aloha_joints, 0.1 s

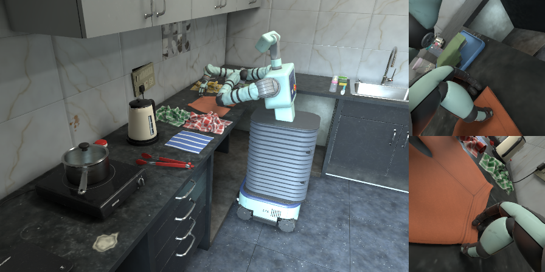R joints 75 39 -39 65 117 -91 -23, 635 -119 842, 0 0 -100, 17 99 0, 37, tips 13 15 105, 18 64 105, 4 64 105. L joints 79 10 -58 96 88 -84 24, 375 -185 841, 0 1 -100, 5 100 1, 36, tips 13 -15 104, 18 -64 106, 4 -64 105. Torso joints 158. Base. Camera -191 1936 1597, 33 -83 -45, -93 -38 2
[1.375, 0.171, -1.017, 1.683, 1.541, -1.471, 0.422, 0.45, 0.013, -0.015, 0.104, 0.018, -0.064, 0.106, 0.004, -0.064, 0.105, 1.306, 0.673, -0.681, 1.126, 2.042, -1.592, -0.398, 0.46, 0.013, 0.015, 0.105, 0.018, 0.064, 0.105, 0.004, 0.064, 0.105, 0.158, 0.000, 0.000, 0.000]

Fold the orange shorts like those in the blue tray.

[1.367, 0.172, -1.021, 1.681, 1.533, -1.465, 0.414, 0.45, 0.013, -0.015, 0.104, 0.018, -0.064, 0.106, 0.004, -0.064, 0.105, 1.305, 0.672, -0.681, 1.124, 2.040, -1.590, -0.401, 0.46, 0.013, 0.014, 0.105, 0.018, 0.064, 0.105, 0.004, 0.064, 0.105, 0.158, 0.000, 0.000, 0.000]
